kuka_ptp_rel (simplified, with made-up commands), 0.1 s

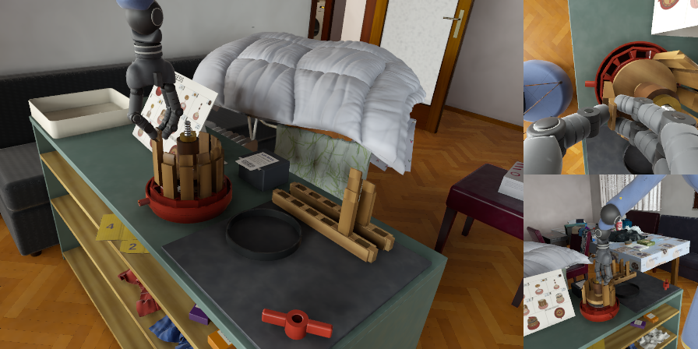R joints 134 -5 -121 108 -44 30 -153, 602 214 232, 4 0 -100, 100 -5 4, 2, tips 0 -11 176, 15 13 177, -15 13 178. Torso joints 603. Base. Camera 229 -636 600, 57 68 -47, 78 -62 6

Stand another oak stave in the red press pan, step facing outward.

PTP_REL {A1 -0.20, A2 -0.04, A3 -0.07, A4 0.17, A5 0.06, A6 -0.33, A7 0.12}
GRIP(0.0)
